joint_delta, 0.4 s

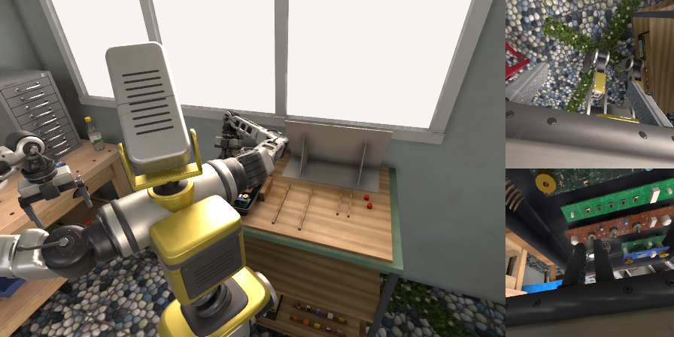R joints 59 56 -50 69 -82 108 70, 440 -363 100, -27 43 -86, -85 -53 0, 13. L joints 118 65 -86 131 -61 104 -110, 290 230 278, 0 0 -100, 0 -100 0, 110. Torso joints 365. Base. Camera -480 136 768, 68 -48 -56, -60 -80 -5

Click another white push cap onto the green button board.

R509454481425464480457487 L500501500500500500499500 B500500500
